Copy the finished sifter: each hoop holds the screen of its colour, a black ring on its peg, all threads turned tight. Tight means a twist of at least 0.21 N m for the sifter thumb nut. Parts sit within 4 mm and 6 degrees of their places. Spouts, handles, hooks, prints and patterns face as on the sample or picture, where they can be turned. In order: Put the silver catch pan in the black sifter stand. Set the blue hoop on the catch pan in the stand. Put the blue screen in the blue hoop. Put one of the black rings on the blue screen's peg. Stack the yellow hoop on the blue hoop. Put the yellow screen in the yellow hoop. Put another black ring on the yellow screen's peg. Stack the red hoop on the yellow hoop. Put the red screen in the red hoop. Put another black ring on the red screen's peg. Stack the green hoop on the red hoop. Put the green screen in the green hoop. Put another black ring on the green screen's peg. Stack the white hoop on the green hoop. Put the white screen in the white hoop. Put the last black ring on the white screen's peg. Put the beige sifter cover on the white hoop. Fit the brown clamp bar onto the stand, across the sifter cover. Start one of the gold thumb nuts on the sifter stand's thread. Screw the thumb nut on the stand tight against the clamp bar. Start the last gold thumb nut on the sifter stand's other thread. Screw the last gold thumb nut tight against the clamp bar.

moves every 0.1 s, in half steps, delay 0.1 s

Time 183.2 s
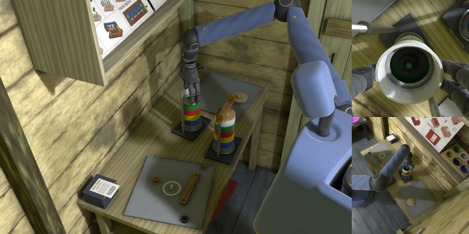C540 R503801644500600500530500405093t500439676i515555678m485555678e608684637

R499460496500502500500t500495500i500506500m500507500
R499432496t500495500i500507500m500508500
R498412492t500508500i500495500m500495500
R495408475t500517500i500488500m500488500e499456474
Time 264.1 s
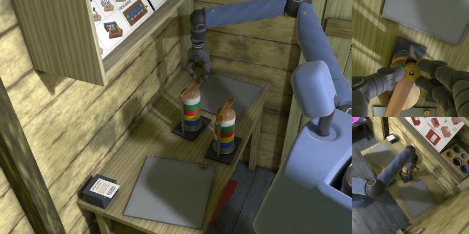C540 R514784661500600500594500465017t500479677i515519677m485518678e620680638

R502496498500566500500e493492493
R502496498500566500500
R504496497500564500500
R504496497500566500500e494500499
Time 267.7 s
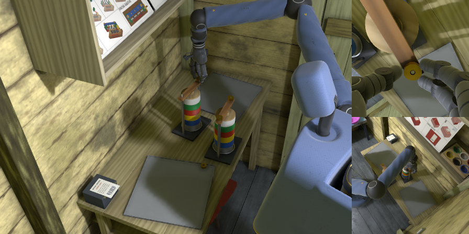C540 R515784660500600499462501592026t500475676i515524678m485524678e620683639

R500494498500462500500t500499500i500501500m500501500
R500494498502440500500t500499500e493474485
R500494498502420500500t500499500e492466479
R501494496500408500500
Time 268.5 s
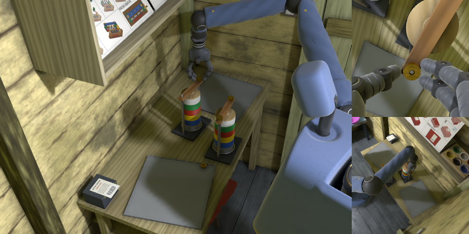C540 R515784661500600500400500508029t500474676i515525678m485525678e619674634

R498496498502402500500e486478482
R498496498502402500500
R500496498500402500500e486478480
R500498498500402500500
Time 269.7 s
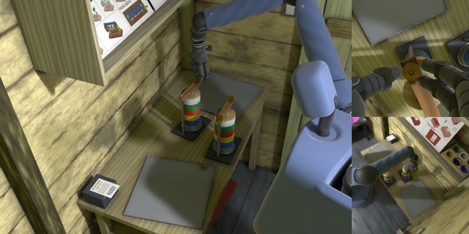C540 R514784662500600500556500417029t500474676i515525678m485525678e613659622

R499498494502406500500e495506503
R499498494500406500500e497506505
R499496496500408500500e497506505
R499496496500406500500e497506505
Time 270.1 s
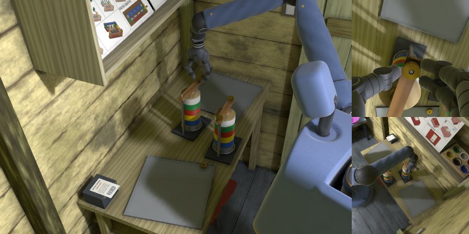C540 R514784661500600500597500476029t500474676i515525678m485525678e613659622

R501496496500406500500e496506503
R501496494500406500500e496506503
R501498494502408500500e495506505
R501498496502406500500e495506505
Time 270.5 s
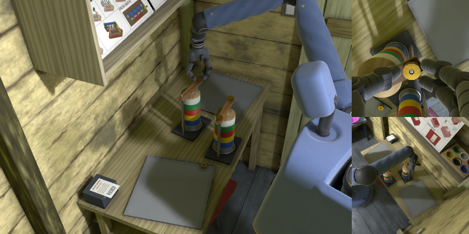C540 R514784661500600500589500546029t500474676i515525678m485525678e613659622

R501500496500406500500e495508505
R501500496500406500500e495510505
R502500498500410500500t500504500i500495500m500495500e498512509
R502498498500426500500e502520518
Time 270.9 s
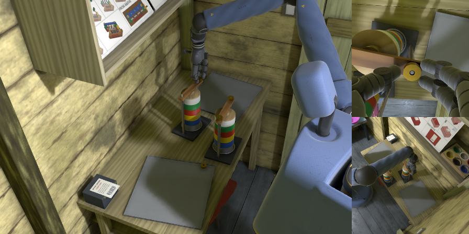C540 R514784661500600500536500593029t500474676i515525678m485525678e613659622

R502496498500448500500t500504500m500495500e504524522
R502496498500474500500t500504500i500495500m500499500
R501498496t500499500i500495500
Rt500501500i500499500m500499500
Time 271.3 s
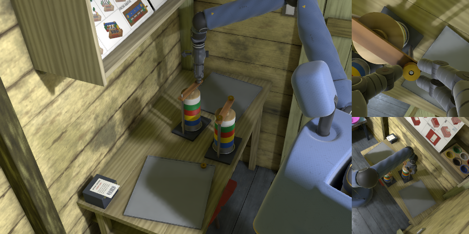C540 R514784661500600499504501600021t500477677i515520678m485521678e615662625

Rt500504499i500498499m500496499
R499498496500508500500t500508498i500495498m500493498e497518513
R499498496500528500500e502530522
R500498498500552500500i500494498m500493498
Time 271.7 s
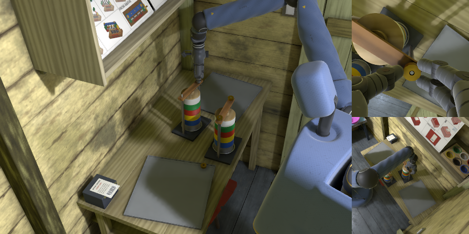C540 R514784661500600499510501600020t500478677i515520678m485521678e615663625

R500496498500576500500t500507498i500494498
R499498496500592500500t500508497i500494498m500492498
R500498498500596500500t500509497i500493498
R500498498500598500500
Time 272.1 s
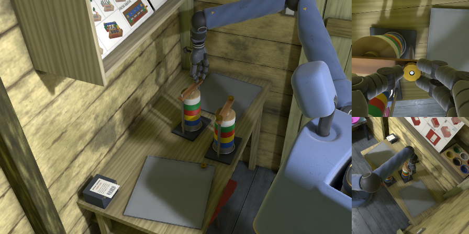C540 R514784661499600500565501576019t500478677i515519678m485520678e617669630

R500498498500598500500e498530519
R500498498500598500500
R500498498500600500500
R500498498500598500500
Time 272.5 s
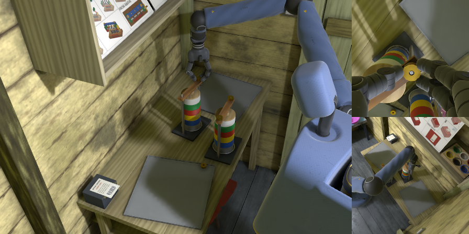C540 R514784661500600500599500511018t500478677i515518678m485519678e619675635

R502498498500596500500e497526515
R502498498500596500500
R502498498500594500500
R502498498500592500500e498524513
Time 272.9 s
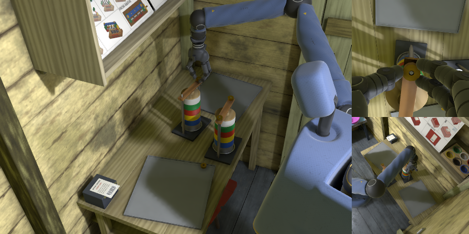C540 R514785661500600500580500440018t500478677i515518678m485519678e620681638

R502498498500594500500
R502498498500596500500
R502498498500594500500e498522511
R504498497500594500500
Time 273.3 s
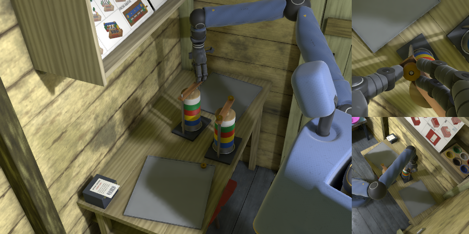C540 R514785662500600500520500402018t500478677i515518678m485519678e620686641

R504498497500594500500
R504498497500594500500e498522509
R503498495500594500500
R501498496500594500500e497512505
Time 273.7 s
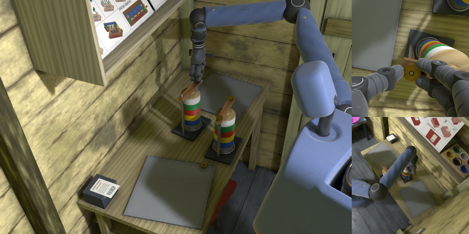C540 R514785662500600500450500413018t500478677i515518678m485519678e621689643

R501498496500592500500e496502501
R503498495500594500500e496502501
R501498496500594500500e496506503
R501498496500592500500e496506503
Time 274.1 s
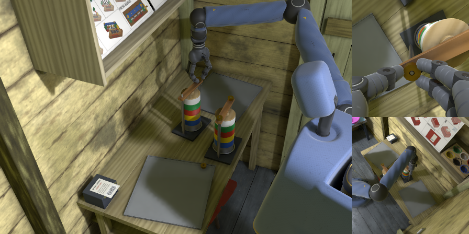C540 R515785661500600500405500468018t500479677i515519678m485520678e621690643

R501498494500594500500e496504501
R501498494500594500500e496504501
R501498496500594500500e496504501
R499498496500594500500e496508503
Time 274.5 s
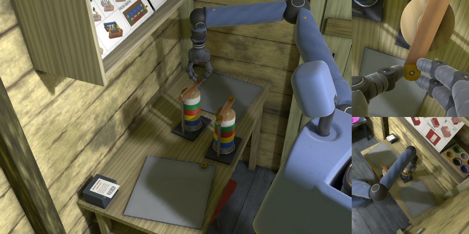C540 R515785661500600500408500539018t500479677i515519678m485520678e621690643

R499498494500594500500t500508497i500494498e496508503
R499498496500582500500t500504499i500497499m500497499e495492495
R499498496500564500500t500499500i500501500m500501500e495474487
R499498496500538500500t500498500i500502500m500502500e496478489
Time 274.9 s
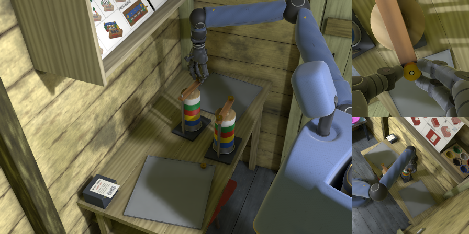C540 R514785661500600500451501587018t500478677i515519678m485520678e621689642

R502496498500514500500t500497500i500503500m500503500
Rt500496500i500504500m500504500
Ri500505500m500505500
R499496496m500503500
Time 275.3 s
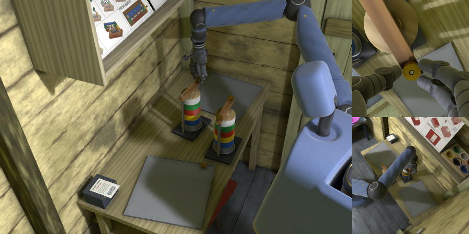C540 R515785661500600499461501592026t500474677i515523678m485523678e620686641

Ri500502500
R499496494
R499496494
hold
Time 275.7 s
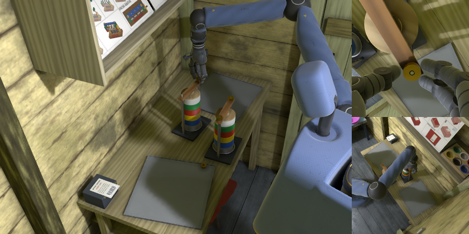C540 R514785661500600499461501592030t500473677i515525678m485526678e620686641

R499496496
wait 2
R500494498500478500500e496484491
R502494498502452500500
R502492498502430500500e496482489
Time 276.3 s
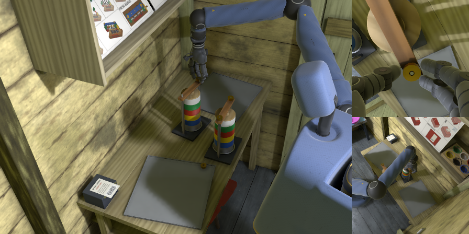C540 R514784661500600499450501587030t500473677i515525678m485526678e620684640

R502494498500414500500e496484491
R500494498500406500500
R502496500500406500500e494482489
R502498500500406500500
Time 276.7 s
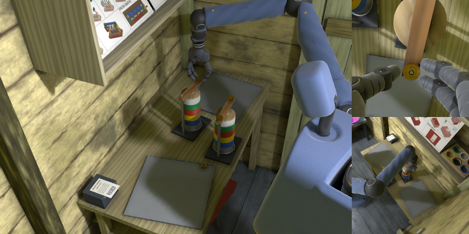C540 R514784661500600500407500537030t500473677i515525678m485526678e620679637

R500496498500406500500e491480486
R499498496502402500500
R500496498502402500500
R500496498500402500500e489478484
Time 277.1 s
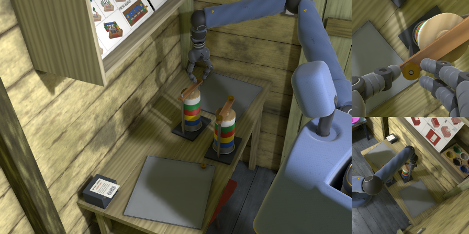C540 R515784661500600500406500465030t500473677i515525678m485526678e618673633

R498496498500402500500
R498494498502402500500e486476480
R500496498500402500500
R500496498500402500500e485476478
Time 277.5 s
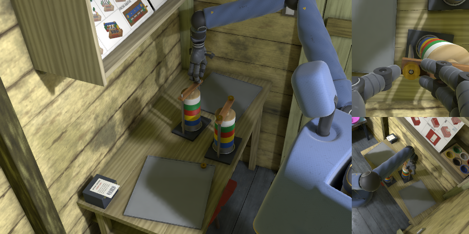C540 R514784662500600500456500410030t500473677i515525678m485526678e616667629

R499498496502400500500
R497496496502400500500
R497496496500400500500
R499498496500404500500e490492492
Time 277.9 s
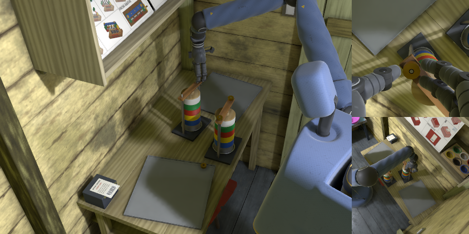C540 R514784662500600500531500405030t500473677i515525678m485526678e614661624

R501496496500406500500e496502501
R499496496500406500500e497506505
R499496494502406500500e497506505
R499496494502406500500e496506503
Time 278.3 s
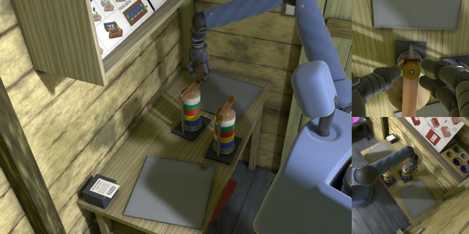C540 R514784661500600500587500450030t500473677i515525678m485526678e613659622

R499496494500406500500e496506503
R499498496500406500500e496506503
R501498496500406500500e497506505
R501498496500408500500e497506505
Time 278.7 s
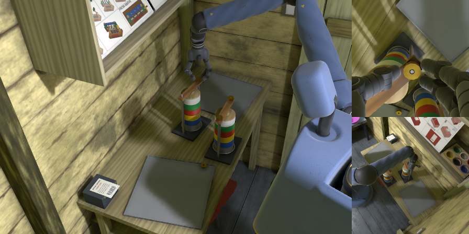C540 R514784661500600500598500520030t500473677i515525678m485526678e613659622

R501498496500406500500e497506505
R501498496502406500500e495508505
R501498496502408500500e495508505
R501500496500408500500t500502500i500498500m500497500e495508505
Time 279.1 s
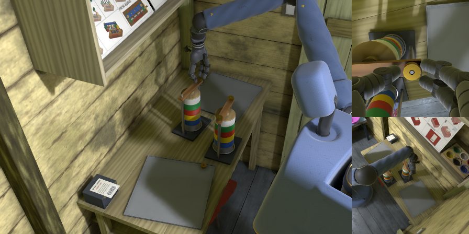C540 R514784661500600500560500580030t500473677i515525678m485526678e613659622

R501500496500418500500t500505500i500495500m500494500e498516513
R501498496500436500500t500505500i500495500e504526522
R502496498500462500500t500505500i500495500m500494500e502524520
R502496498500484500500t500502500i500499500m500500499
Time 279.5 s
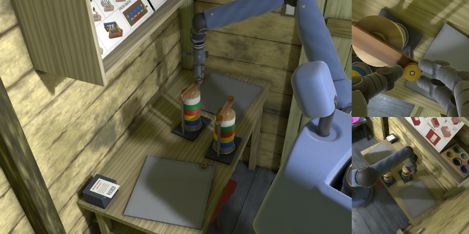C540 R514784661500600500508500600022t500477677i515522678m485521679e614661624

R499498496t500504499i500498499m500497499
Rt500508497i500495498m500495498
Rt500510496i500493497m500492497
hold
Ri500493498m500492498
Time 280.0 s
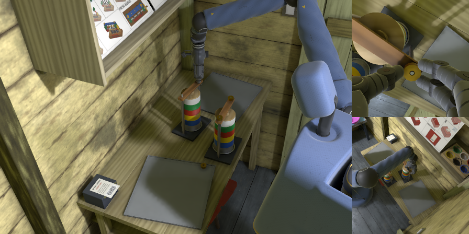C540 R514785661500600500504500600019t500479677i515521678m485520678e615662625

R502498498t500509497m500492498
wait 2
R500498498500522500500e500524518
R500498498500548500500
R500498500500572500500
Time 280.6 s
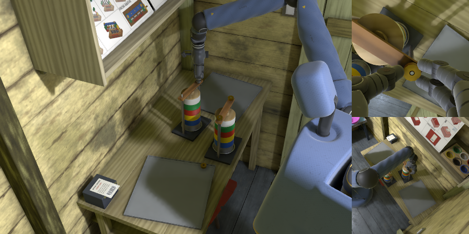C540 R514785661500600500511500599019t500479676i515520678m485520678e615664626

R500498498500590500500
R500498498500598500500
R500498498500600500500
R500498498500598500500
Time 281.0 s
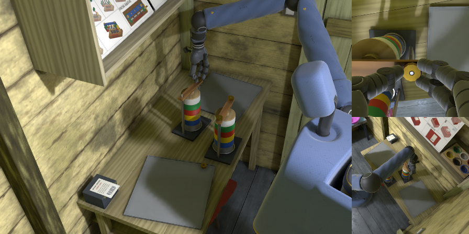C540 R514785661500600500569500573019t500478677i515520678m485519678e617670631

R500498498500598500500e500530518
R502498498500598500500
R502498500500598500500
R502498500500596500500e499528516
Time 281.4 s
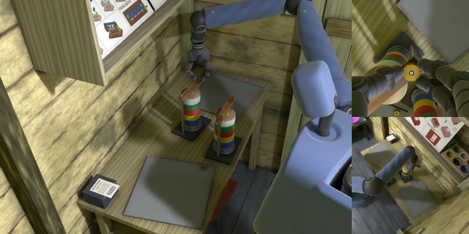C540 R514785661500600500600500505019t500478677i515520678m485519678e619676635

R502498498500594500500
R502498498500594500500
R502498498500594500500e497526513
R502498498500594500500
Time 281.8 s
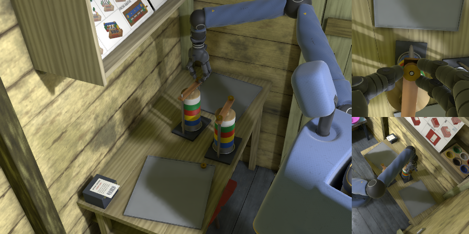C540 R514785662500600500577500437019t500478677i515520678m485519678e620682639

R502498498500594500500
R504498497500594500500e496520509
R504498497500594500500
R502498498500594500500
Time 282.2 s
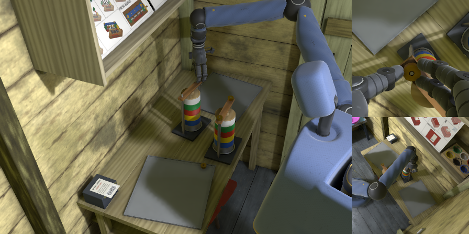C540 R514785662500600500516500401019t500478677i515520678m485519678e620686641

R502498498500590500500e496522509
R501498496500586500500e496508503
R501498496500586500500e496504501
R501498496500586500500
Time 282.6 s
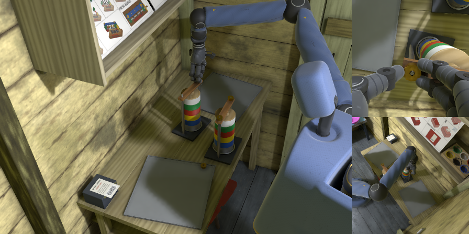C540 R514785662500600500448500414019t500479677i515520678m485520678e621689642

R501498496500584500500e495490495
R501498496500572500500e492462481
R501498496500554500500e492462481
R501498496500530500500
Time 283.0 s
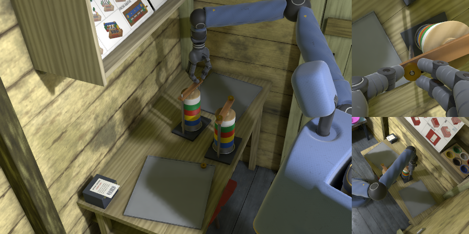C540 R515785661500600500408500460019t500479676i515520678m485520678e620685641

R500498498
hold
R500498498500500500500
Rt500512496i500492498m500491497
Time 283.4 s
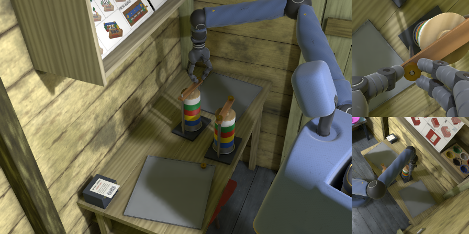C540 R515785661500600500404500473019t500479676i515520678m485520678e620683639

Rt500518493i500487496m500486495e495494495
R499498496502502500500t500519492i500486495m500485495e494486491
R499496496502508500500t500519492i500485495e494490493
R499496496500516500500m500485495e495494495
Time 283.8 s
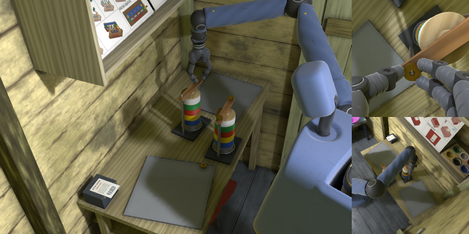C540 R515785661500600500403500475017t500479676i515520678m485519678e620681638

R499498496500526500500
R501498496500532500500
R501496496500534500500e499510506
R499498496500536500500
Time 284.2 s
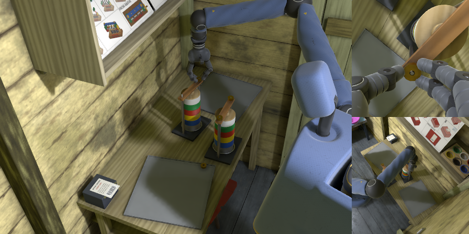C540 R515785661500600500400500496017t500480676i515520678m485519678e620680638

R499498496500536500500e495498497
R499496496500536500500e494486489
R499498496500536500500
R499496496500536500500
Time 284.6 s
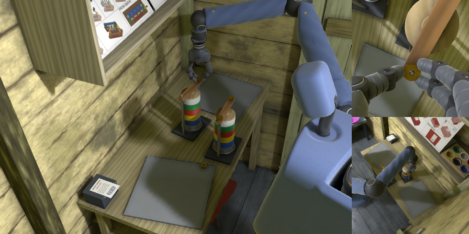C540 R515785661500600500403500524017t500479676i515519678m485519678e620679637

R500496498500536500500e497508505
R500498498500536500500
R499498496502536500500
R499496496500536500500
